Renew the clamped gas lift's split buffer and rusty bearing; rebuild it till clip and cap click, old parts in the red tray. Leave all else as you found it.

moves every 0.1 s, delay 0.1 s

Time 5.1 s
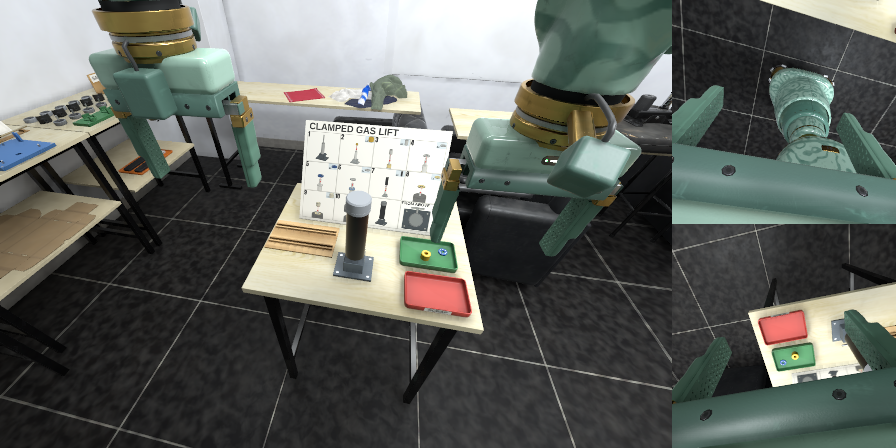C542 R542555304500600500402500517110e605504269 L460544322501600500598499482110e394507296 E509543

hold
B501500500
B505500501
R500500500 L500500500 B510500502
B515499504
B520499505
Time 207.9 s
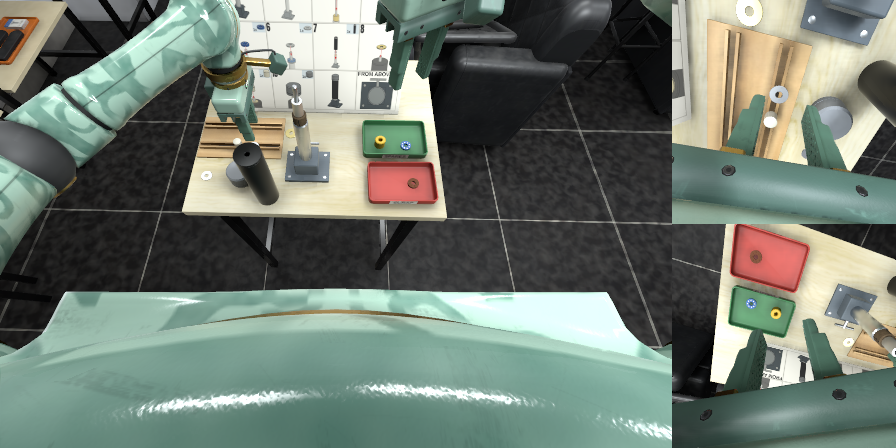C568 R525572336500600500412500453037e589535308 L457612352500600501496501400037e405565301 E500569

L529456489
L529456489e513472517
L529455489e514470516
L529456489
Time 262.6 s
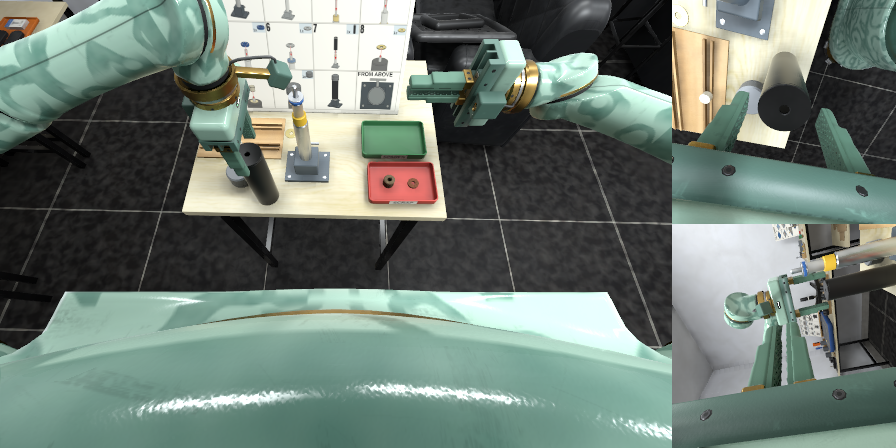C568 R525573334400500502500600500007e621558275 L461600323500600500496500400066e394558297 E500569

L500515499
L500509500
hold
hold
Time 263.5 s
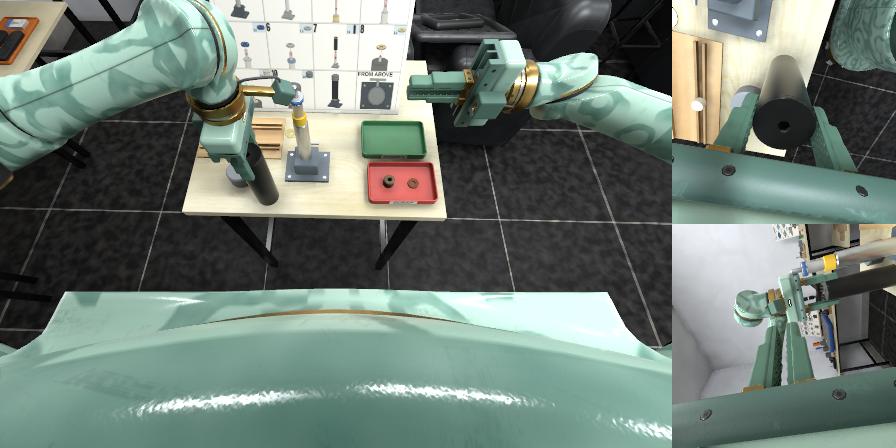C568 R525573334400500502500600500007e621558275 L461604323500600500496500400050e394561296 E500569

L500498500500500500490
L500496500500500500490
L501485500
L502470501
L503456503e502469513
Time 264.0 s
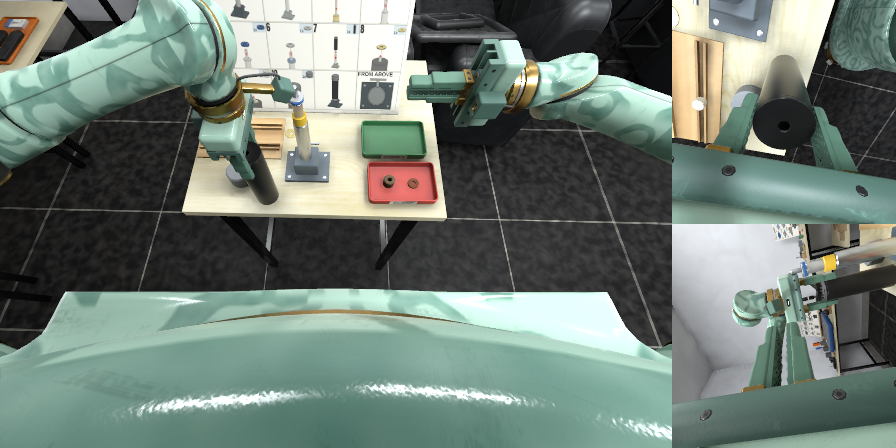C568 R525573334400500502500600500007e621558275 L461600323500600499496499400050e394557298 E500569

L505447504e504463515
L507442506501500500500
L508442507
L508442506
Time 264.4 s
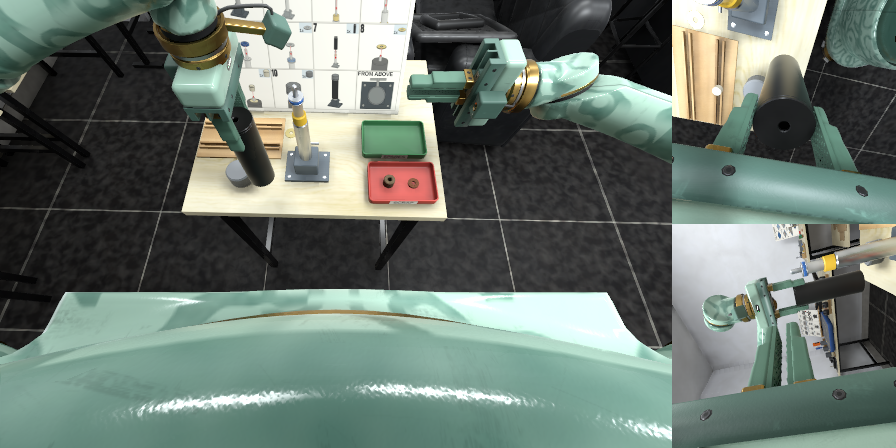C568 R525573334400500502500600500007e621558275 L463579324500600499496499400050e396539304 E500569

L508443506
L511445509
L517449514
L525457521
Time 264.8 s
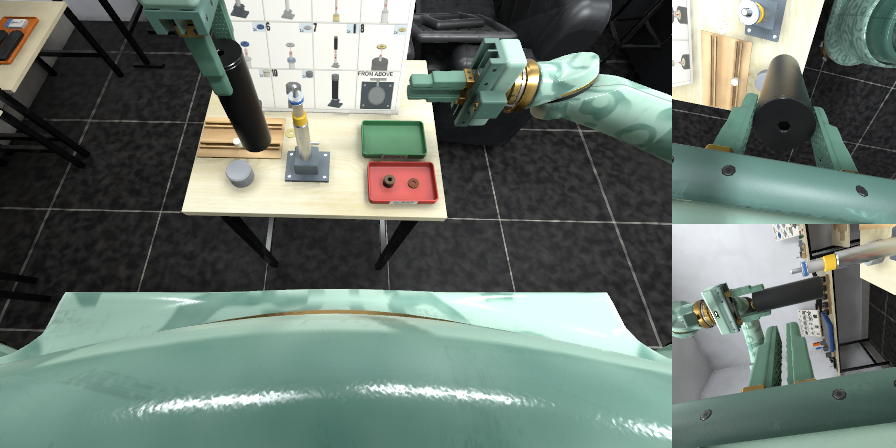C568 R525573334400500502500600500007e621558275 L467556328500600499496499400050e403520307 E500569

L533469527
L534482527
L528492522
L517497514
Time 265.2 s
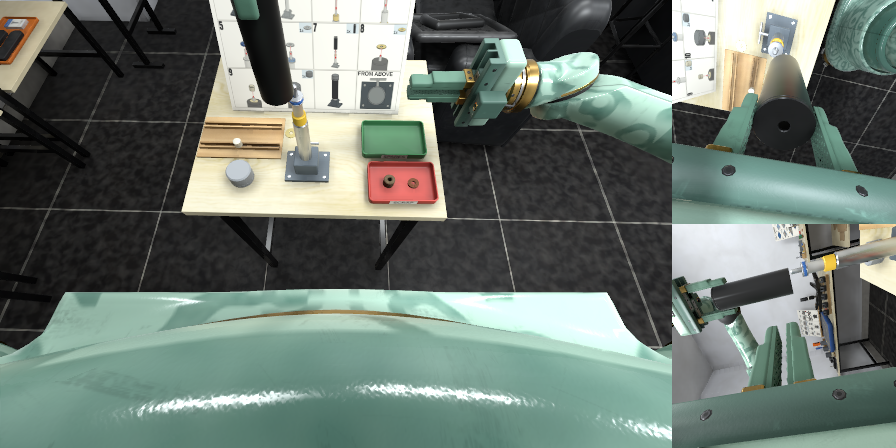C568 R525573334400500502500600500007e621558275 L480545338500600500496500400050e418513311 E500569

L507499506
L501500501500500500500
hold
hold
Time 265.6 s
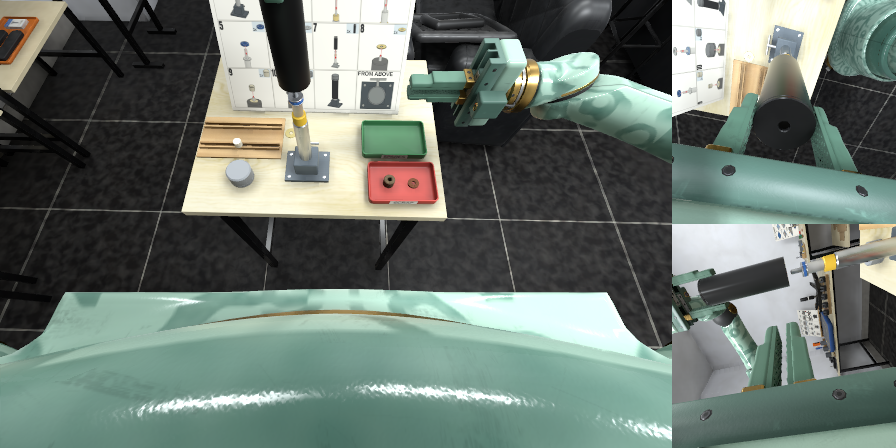C568 R525573334400500502500600500007e621558275 L483545341500600500496500400050e421514311 E500569

L499504498
L498509497
L498511497
L499511499
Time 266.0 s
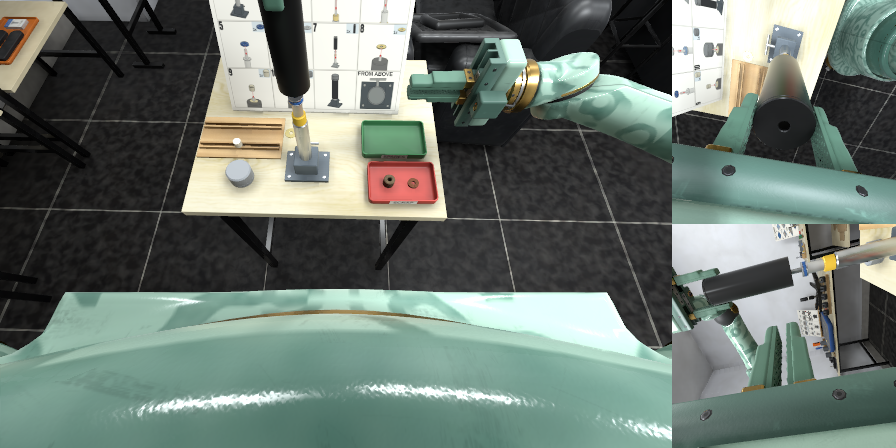C568 R525573334400500502500600500007e621558275 L483548340500600500496500400050e420516312 E500569

L500512499
L500511499
L499507499
hold
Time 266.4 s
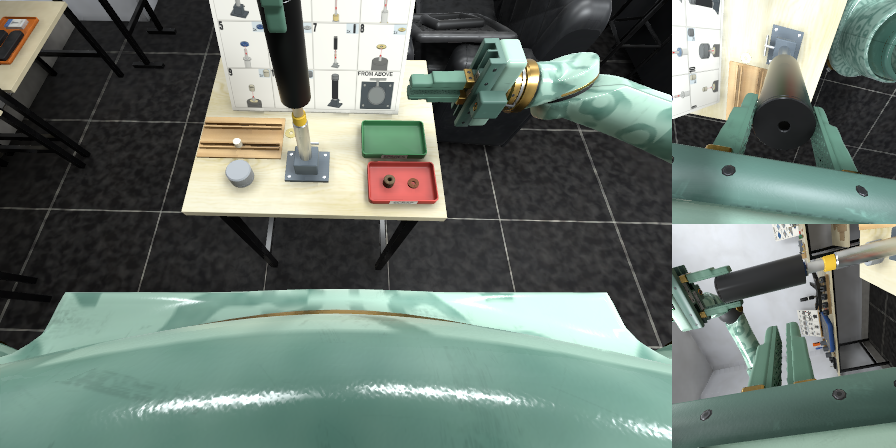C568 R525573334400500502500600500007e621558275 L483553340500600500496500400050e419520312 E500569

L500498499
hold
hold
hold
L500507499
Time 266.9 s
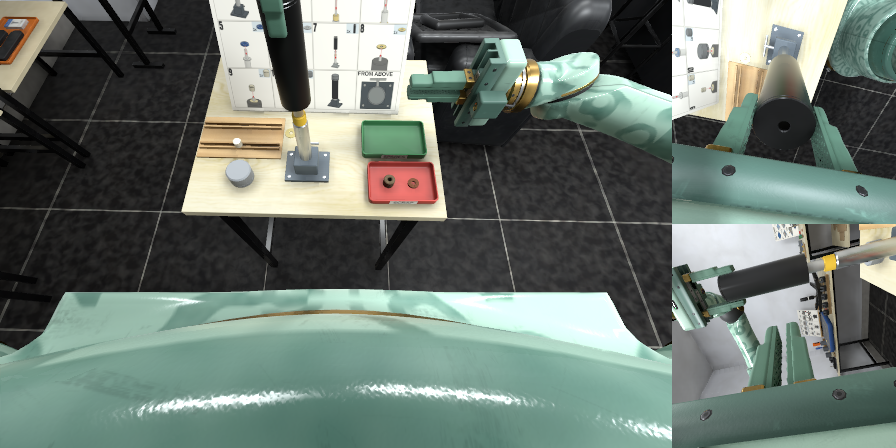C568 R525573334400500502500600500007e621558275 L482553340500600500496500400050e419520312 E500569

L500516499
L500521499
L500521499
L500522498
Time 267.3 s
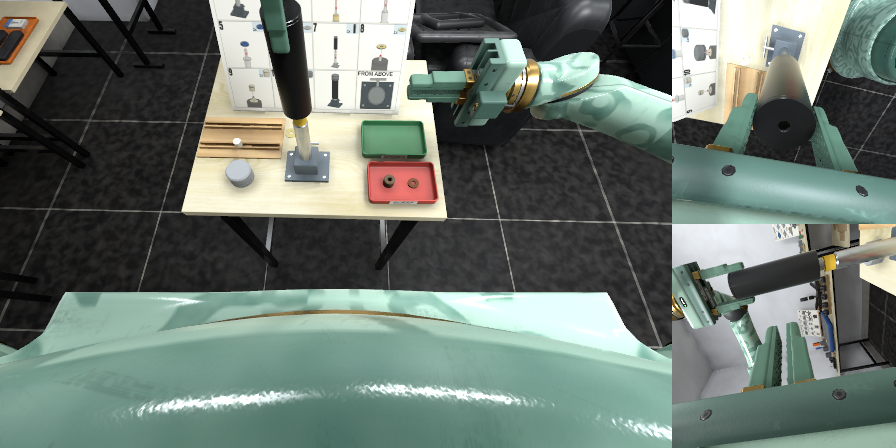C568 R525573334400500502500600500007e621558275 L483560340500600500496500400050e418526313 E500569

L500523499e497522500
L500527499e499526500
L501531500
L501533500
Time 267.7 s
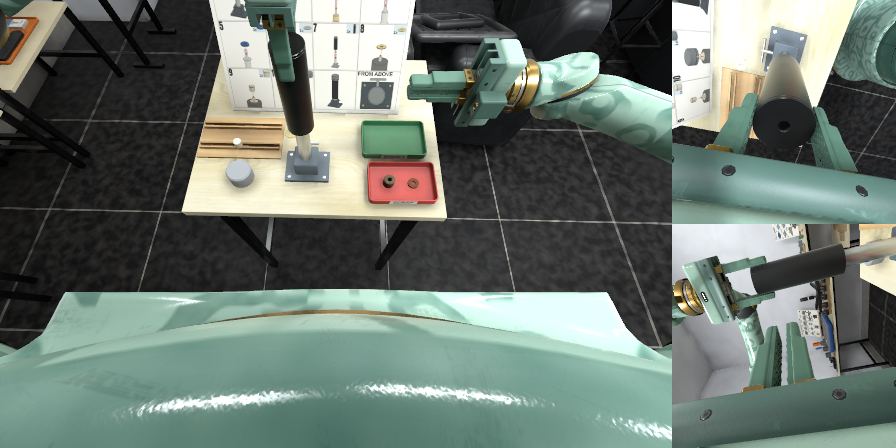C568 R525573334400500502500600500007e621558275 L483572340500600500496500400050e418537313 E500569

L501531499
L500525499
L500518499
L500513499
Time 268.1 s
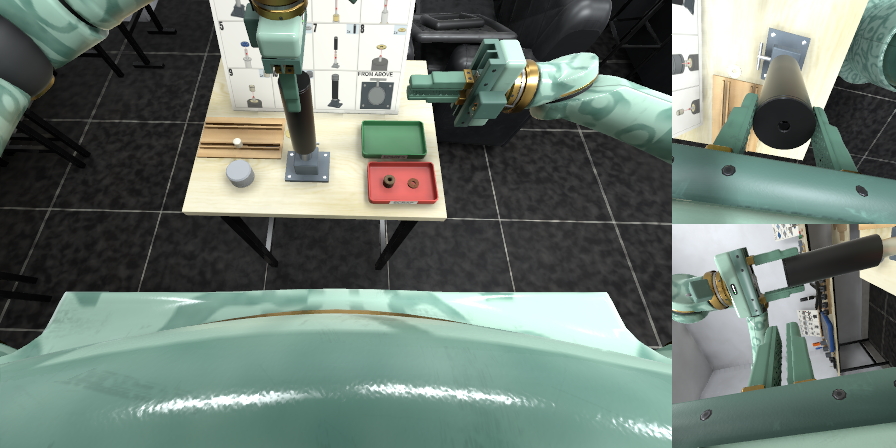C568 R525573334400500502500600500007e621558275 L483585341500600500496500400050e418545312 E500569

L500512499
L500508499
L500504499
hold
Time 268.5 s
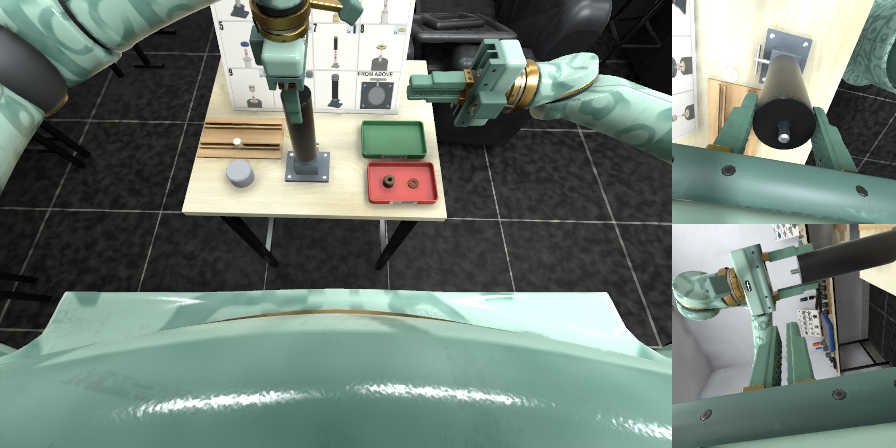C568 R525573334400500502500600500007e621558275 L483589341500600500496500400050e417548312 E500569

hold
L500498500
hold
hold
hold
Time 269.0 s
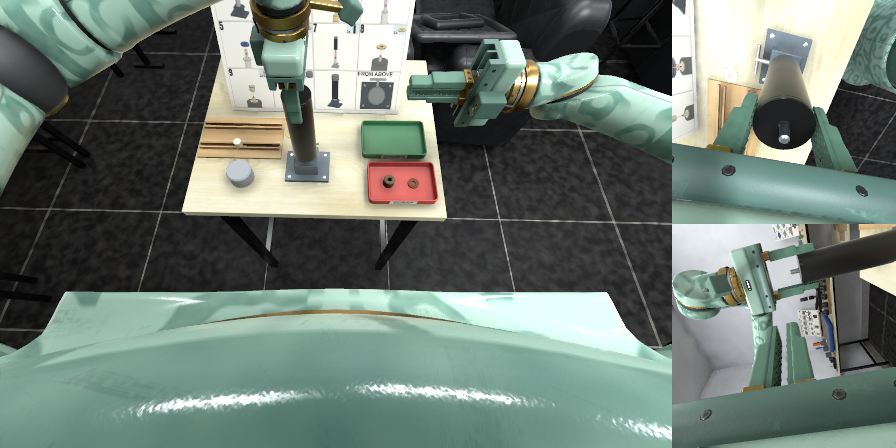C568 R525573334400500502500600500007e621558275 L483589341500600500496500400050e418548312 E500569

L500500499500500500516
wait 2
L500499500
hold
L500500499
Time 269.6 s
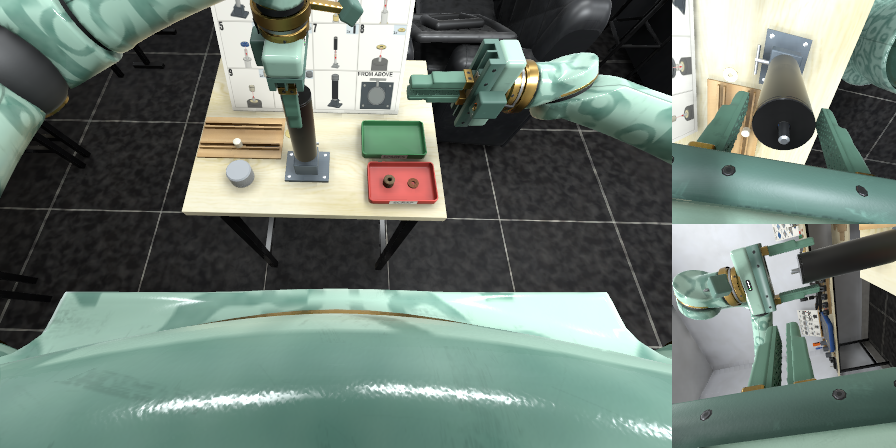C568 R525573334400500502500600500007e621558275 L483589341500600500496500400066e418548312 E500569

hold
L500494499
L500484500
L500472500
L499464501
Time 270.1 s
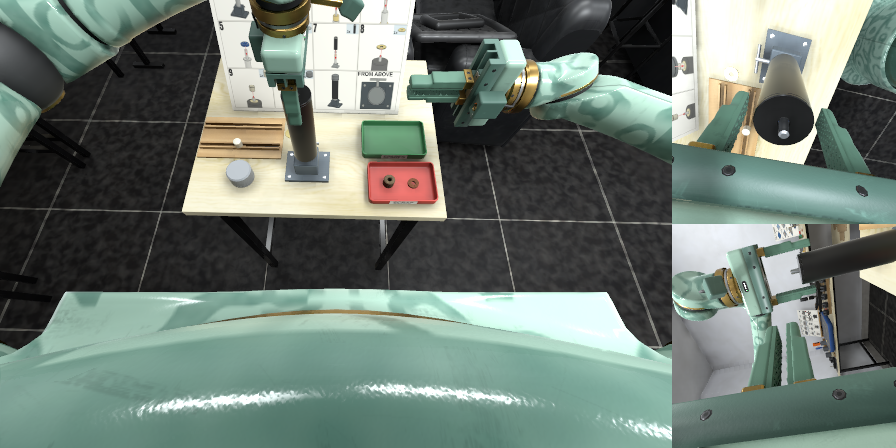C568 R525573334400500502500600500007e621558275 L483585341500600500496500400066e417543313 E500569

L497465507
L493472515
L486485529
L480497541500500500475e507505502
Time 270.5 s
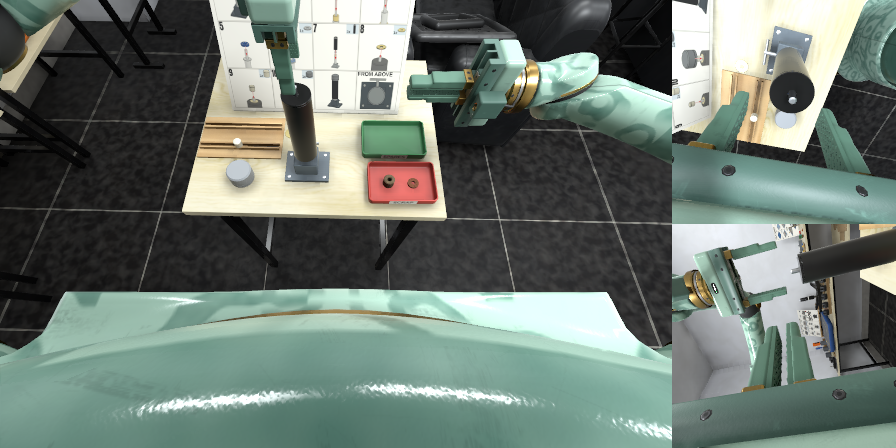C568 R525573334400500502500600500007e621558275 L481572345500600500496500400066e418534313 E500569

L479513544e510517502
L481526540e512523501
L486539528e510529499
L491549516
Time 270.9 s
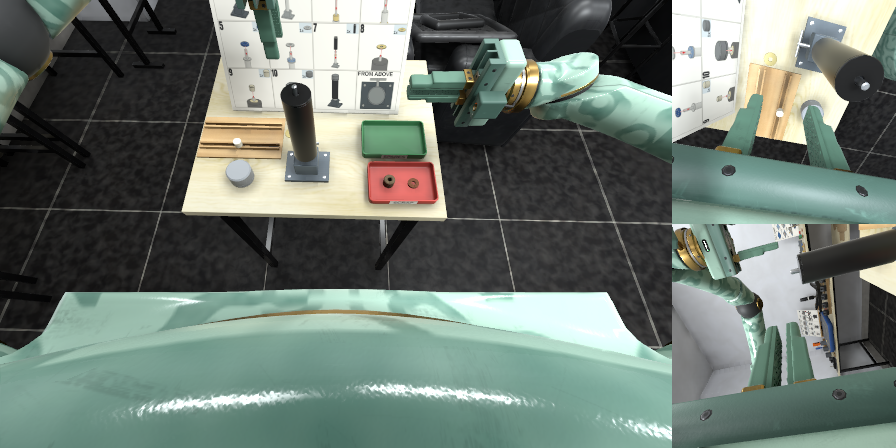C568 R525573334400500502500600500007e621558275 L473578363500600499496499400041e423543314 E500569

L496555506
L498556501
L500556499
L500557498
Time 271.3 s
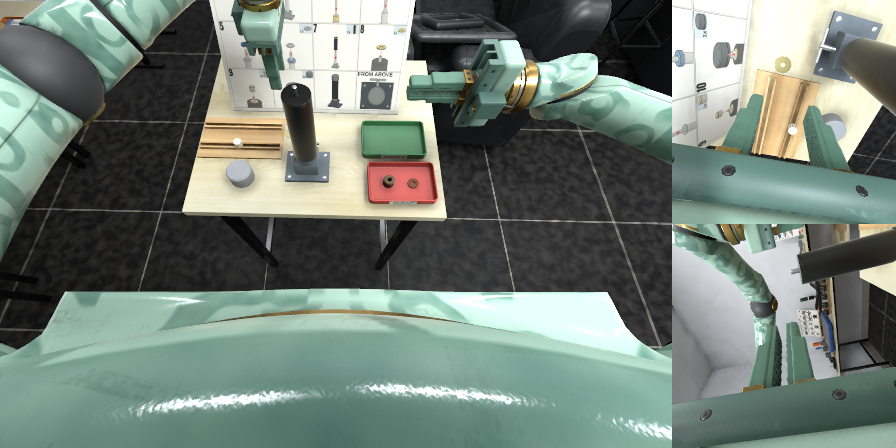C568 R525574334400500502500600500007e621558275 L472601366500600499496499400041e424557311 E500569

L500556498
L500555498
L501545498500500500500
L501534498
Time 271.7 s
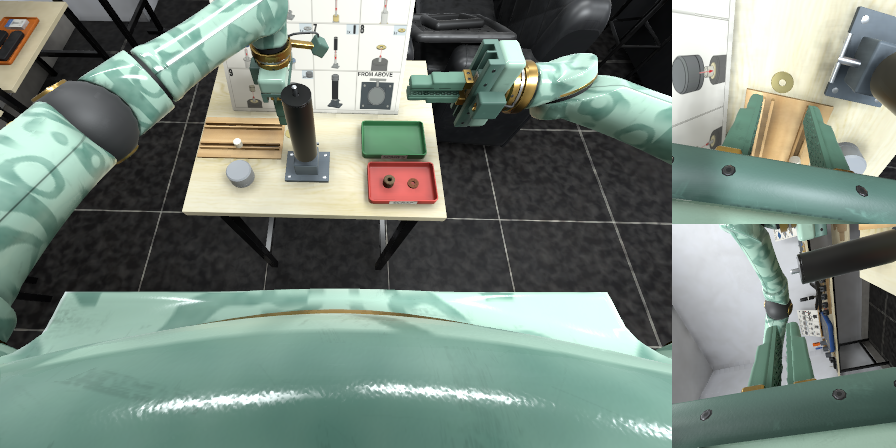C568 R525573334400500502500600500007e621558275 L472623366500600499496499400041e428567307 E500569

L501519499
hold
hold
hold
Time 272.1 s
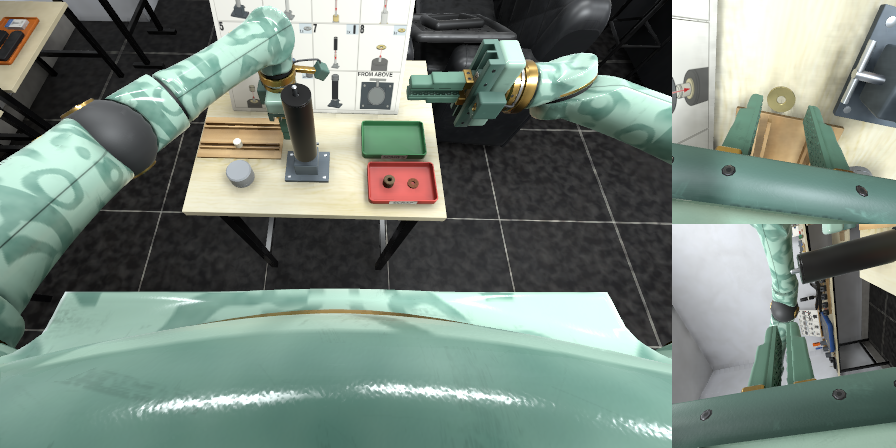C568 R525573334400500502500600500007e621558275 L472630366500600499496500400041e430569307 E500569

L501507501
L501513502
L501512501
L500506501
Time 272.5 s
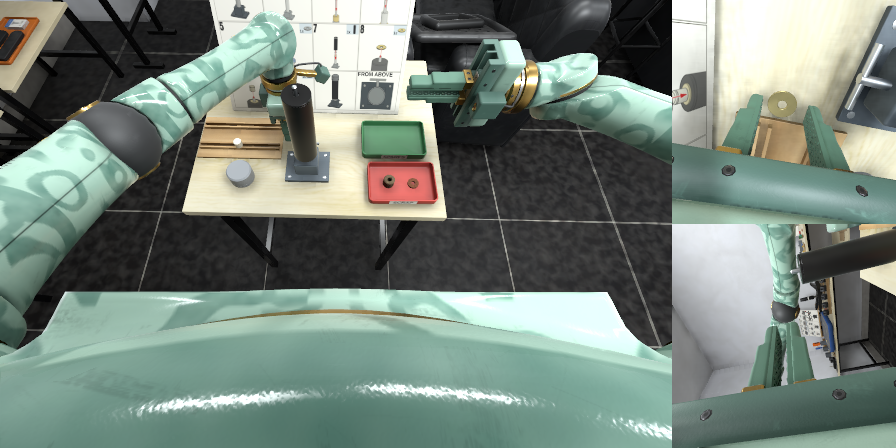C568 R525574334400500502500600500007e621558275 L472634366500600499496499400041e432570306 E500569

L500503500
L500502500
hold
hold
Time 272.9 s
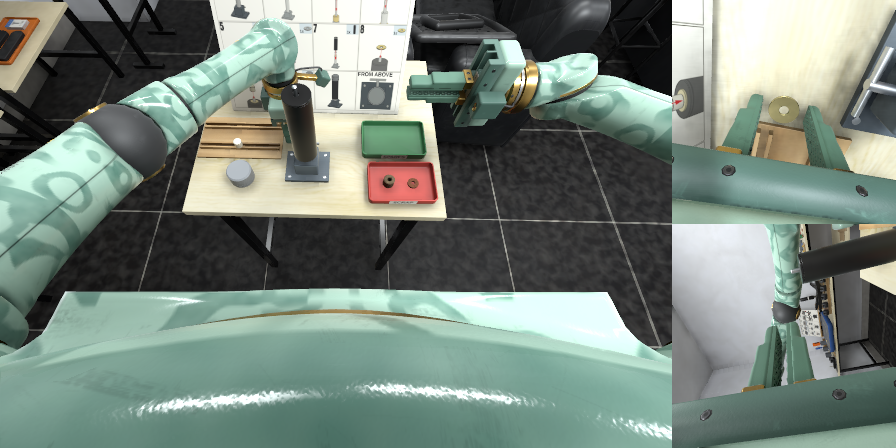C568 R525573334400500502500600500007e621558276 L472634367500600500496500400040e432570307 E500569

L500502499500500500483
hold
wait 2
L500500499
L500492499
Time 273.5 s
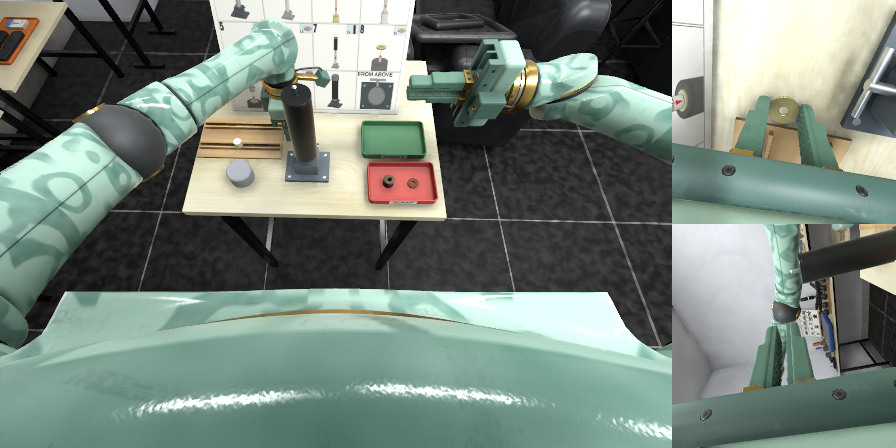C568 R525573334400500502500600500007e621558275 L472634367500600501496501400028e432570306 E500569

L500481500
L500464501
L499452501
L500445500
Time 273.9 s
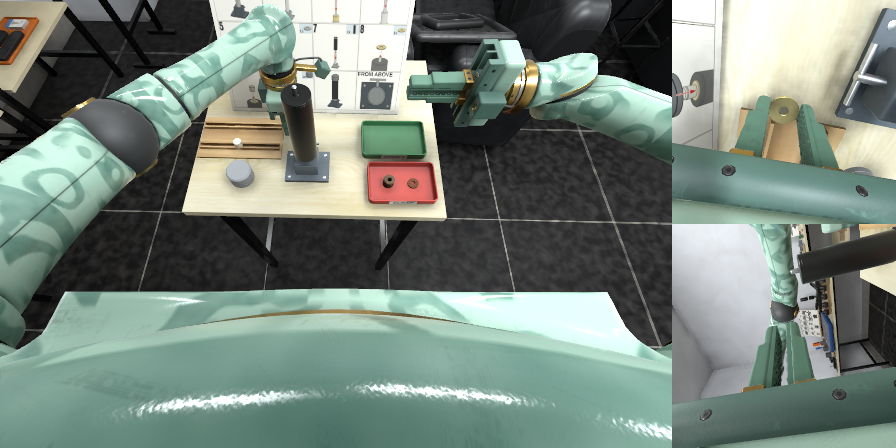C568 R525573334400500502500600500007e621558275 L472624367500600500496500400028e428566308 E500569

L500443500
L500442500
L500442500
L501443497
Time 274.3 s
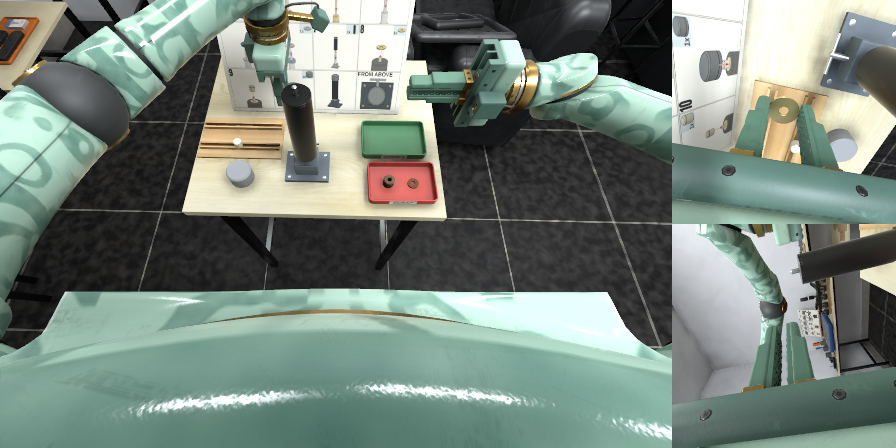C568 R525573334400500502500600500007e621558275 L472601366500600500496500400028e425555312 E500569

L504445492
L510451480500500500500
L515461467
L519476456
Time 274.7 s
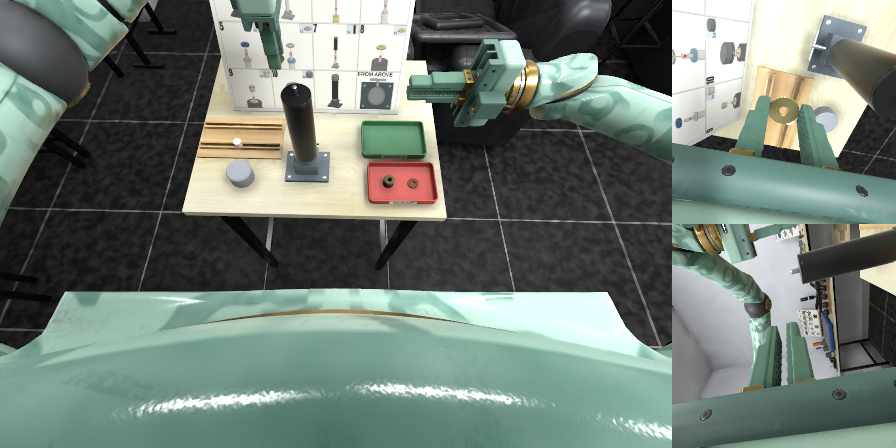C568 R525573334400500502500600500007e621558275 L475580361500600501496501400028e421543313 E500569

L520489452
L517496459499500500500
L512498470
L507500483
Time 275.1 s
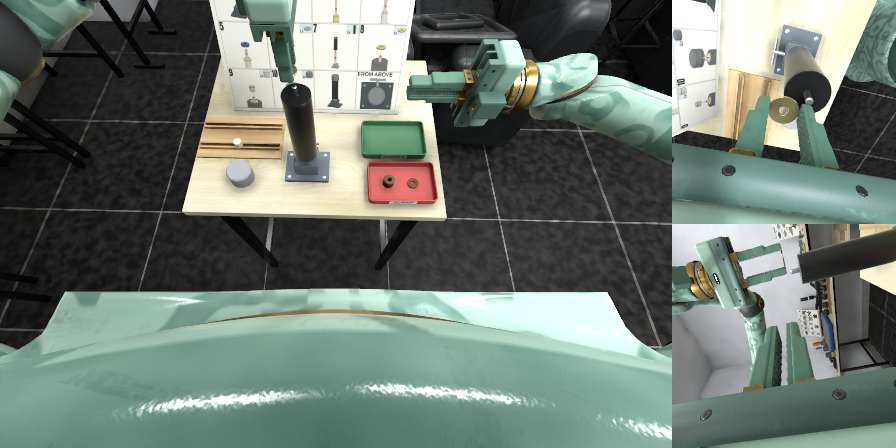C568 R525573334400500502500600500007e621558275 L482576344500600501496501400028e418538313 E500569

hold
hold
L500499500
hold
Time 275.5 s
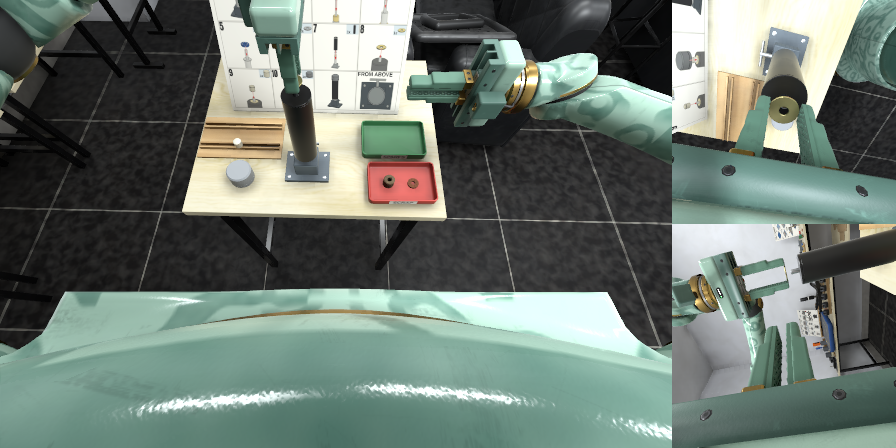C568 R525573334400500502500600500007e621558275 L483576341500600500496500400028e418538313 E500569

hold
hold
L501499500
hold
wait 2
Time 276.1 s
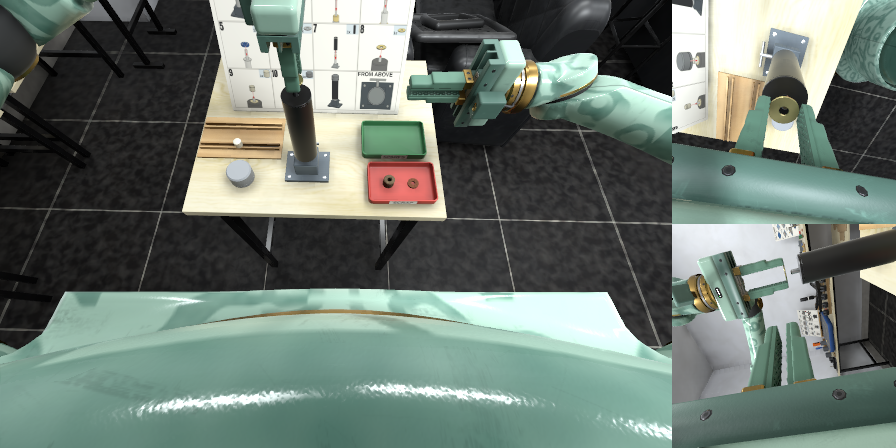C568 R525573334400500502500600500007e621558275 L483576341500600500496500400028e418538313 E500569

L499502499
L499504499
L500504499
L500503499
hold
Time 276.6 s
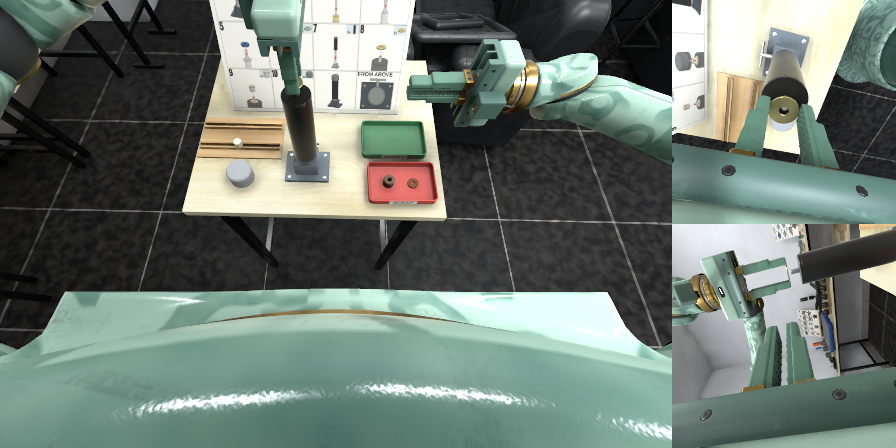C568 R525573334400500502500600500007e621558275 L483577341500600500496500400028e418539313 E500569

hold
hold
L500500499
L500501499
L500502499
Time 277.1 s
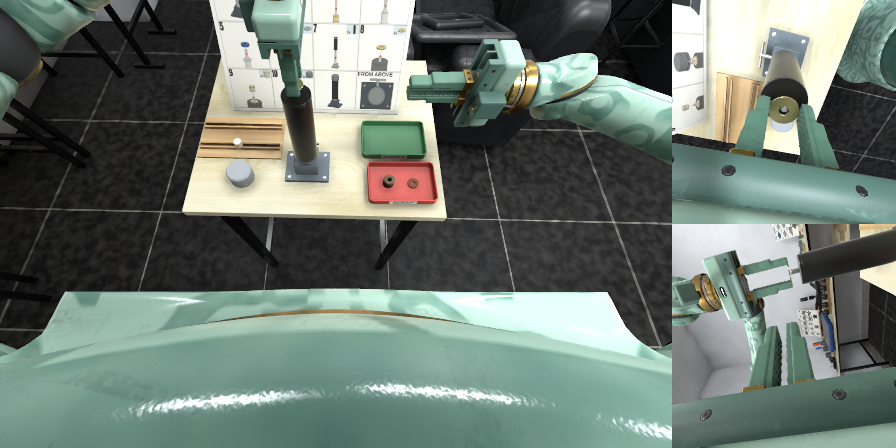C568 R525573334400500502500600500007e621558275 L483578341500600500496500400028e418539313 E500569

L500502499
L500502499
L500502500
L500504500
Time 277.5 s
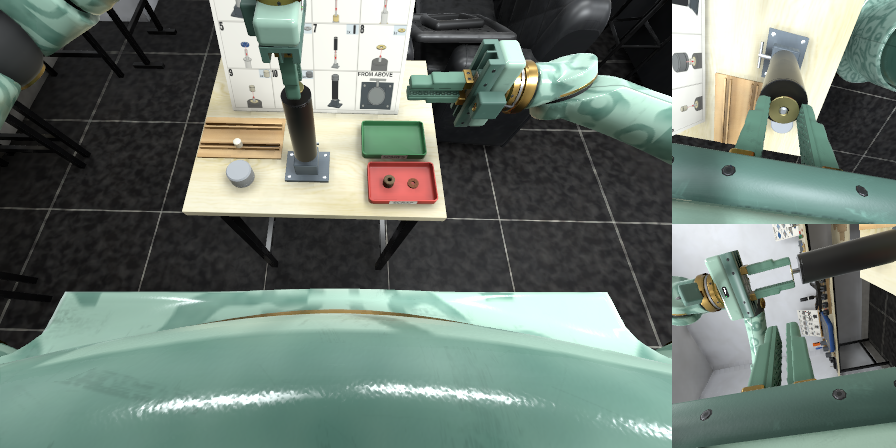C568 R525573334400500502500600500007e621558275 L483579341500600500496500400028e418540313 E500569

L500506499
L500507499
L500505499
L500503500
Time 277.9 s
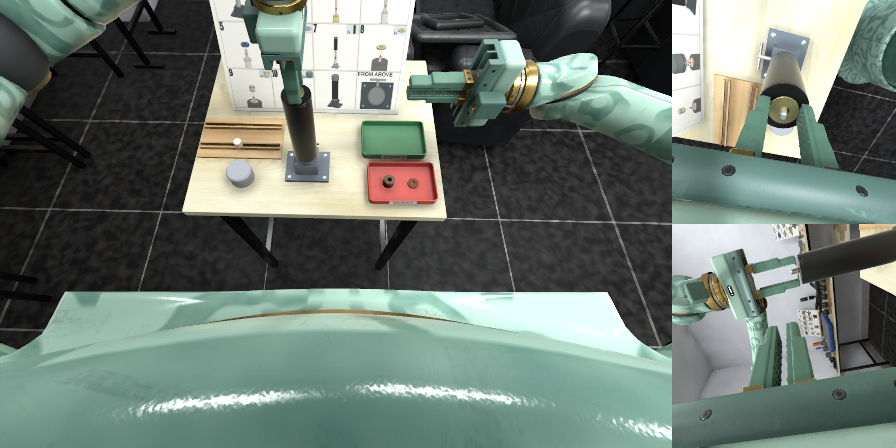C568 R525573334400500502500600500007e621558275 L483582341500600500496500400028e418542313 E500569

hold
hold
hold
L500499499500500500513
hold
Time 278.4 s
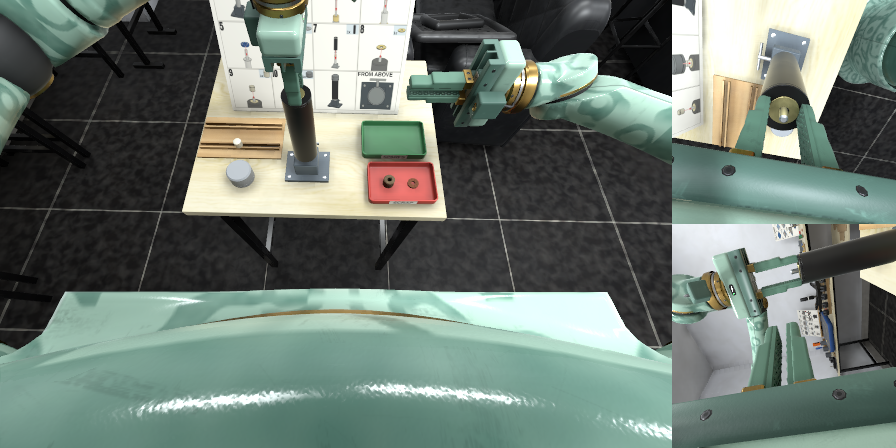C568 R525573334400500502500600500007e621558275 L483582341500600500496500400039e418542313 E500569

hold
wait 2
L500498500
L500489500
L500475500e501484502
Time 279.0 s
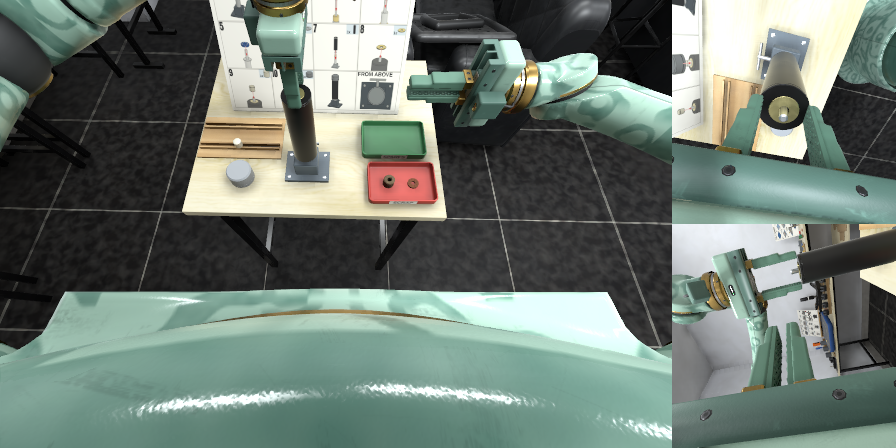C568 R525573334400500502500600500007e621558275 L483580341500600500496500400041e418541313 E500569

L494472501
L486480504
L475498508
L466519511
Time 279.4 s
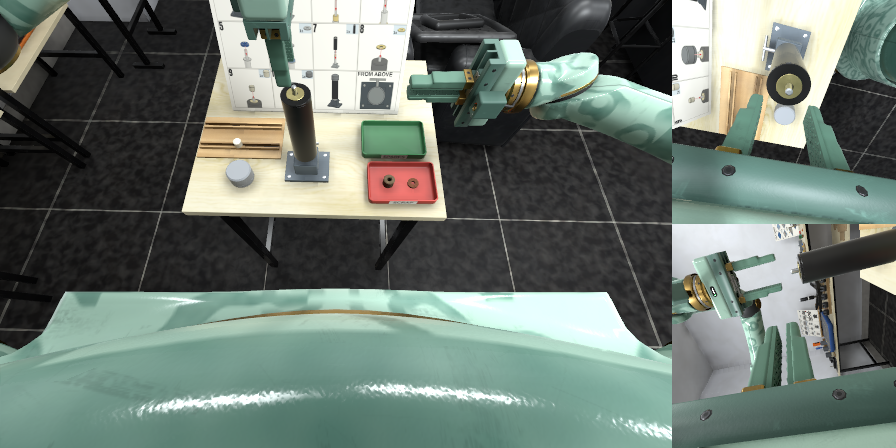C568 R525573334400500502500600500007e621558275 L478573343500600500496500400041e414536312 E500569

L463536512500500500491
L465545511e479539486
L468548509e484540485
L469549509e487538484
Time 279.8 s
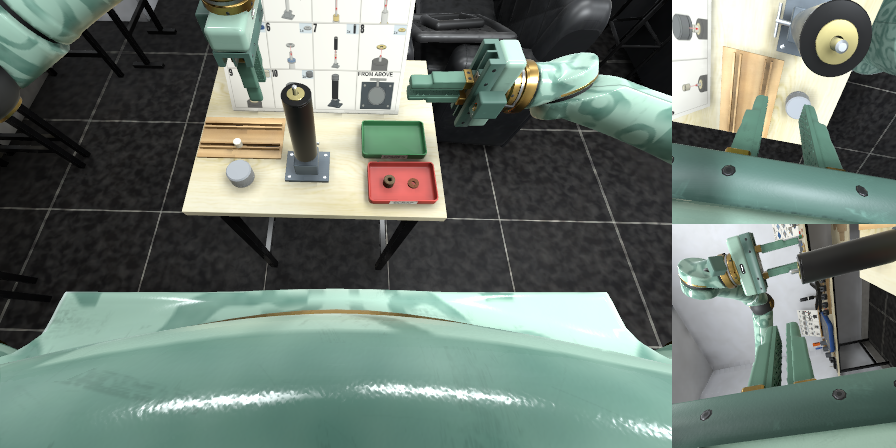C568 R525573334400500502500600500007e621558275 L464590348500600500496500400032e405551307 E500569

L469549509e489535483
L469549509500499501500e491533482
L470549509
L470548509
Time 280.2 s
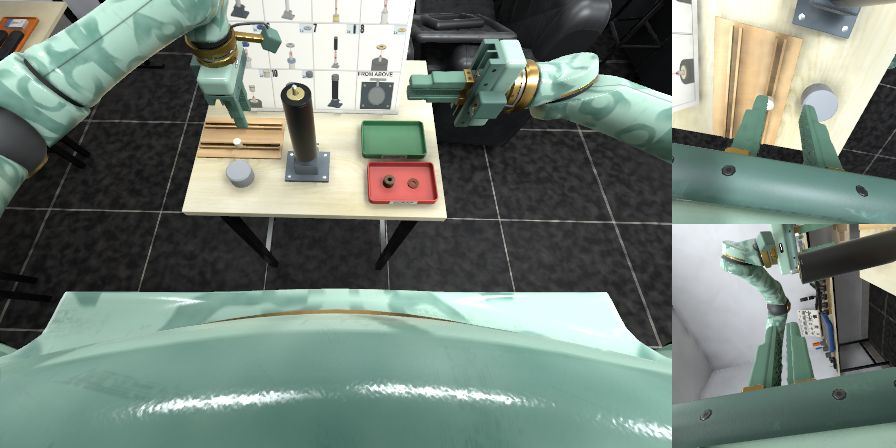C568 R525573334400500502500600500007e621558275 L451610352500600499497499400032e401564300 E500569

L474543508
L480533506
L488520504
L495508502
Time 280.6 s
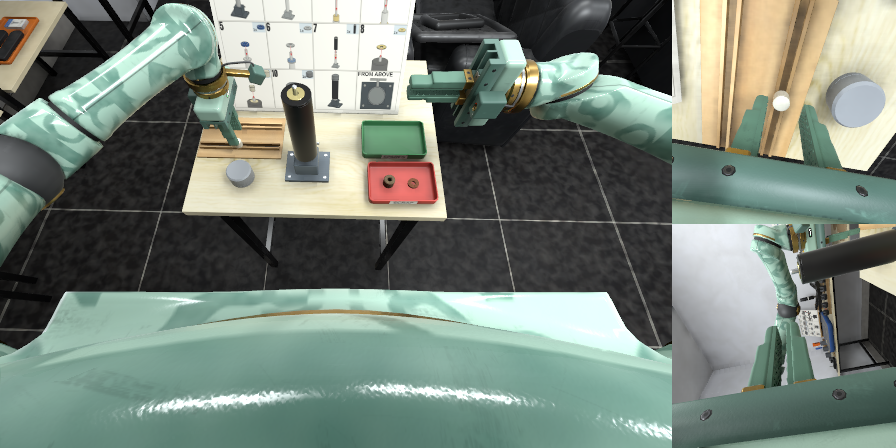C568 R525573334400500502500600500007e621558275 L442625355500600500497500400032e401571295 E500569

L499501500
hold
hold
L500505500
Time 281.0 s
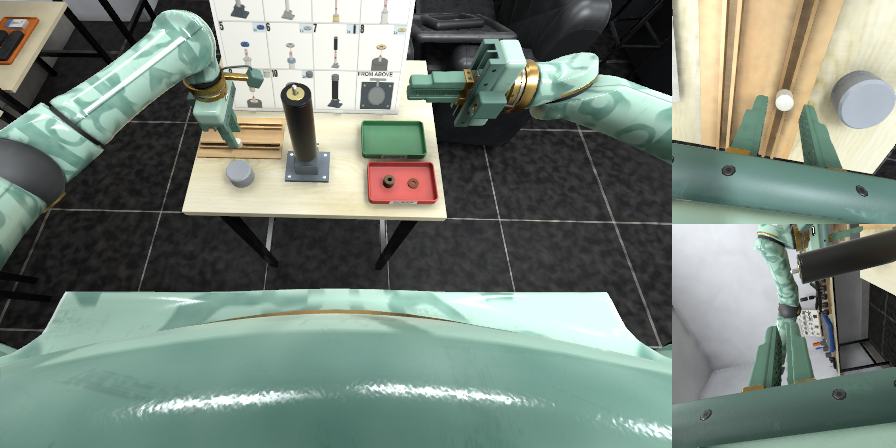C568 R525573334400500502500600500007e621558275 L442625355500600500497500400032e401571295 E500569

L501511499
L501514499
L501512499
L500507499
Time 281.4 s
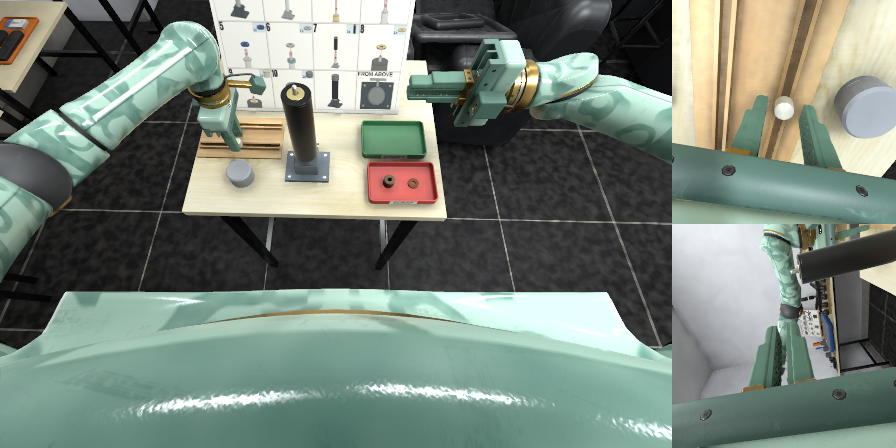C568 R525573334400500502500600500007e621558275 L442630355500600500497500400032e402573294 E500569

hold
hold
L500499500
L500499500500500500468
hold
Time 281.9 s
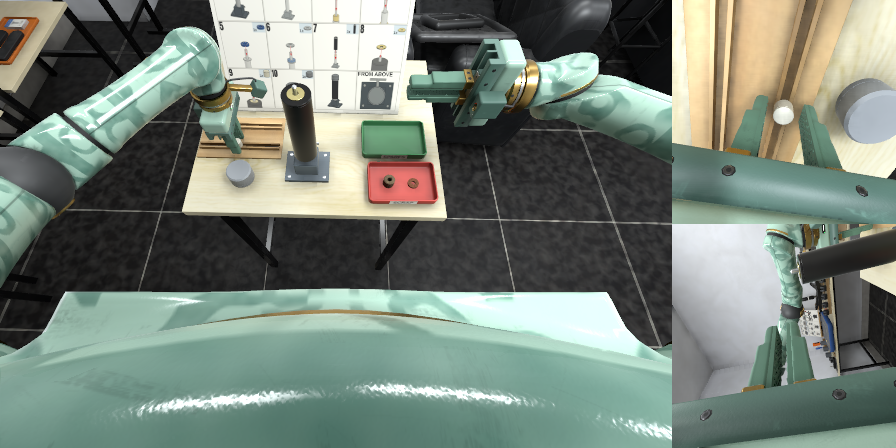C568 R525573334400500502500600500007e621558275 L442631355500600500497500400027e402574294 E500569

hold
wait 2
L500497500
L501492499
L505479498
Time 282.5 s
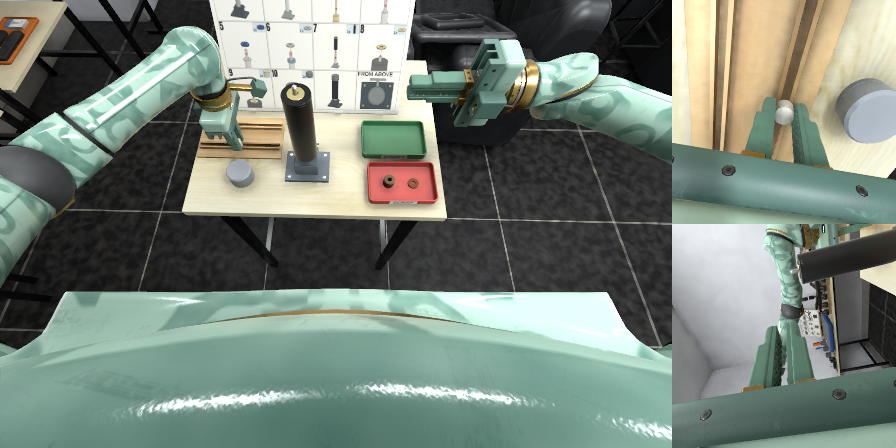C568 R525573334400500502500600500007e621558275 L442630355500600500497500400017e402573295 E500569

L510466497
L519457494
L527454491
L530453490
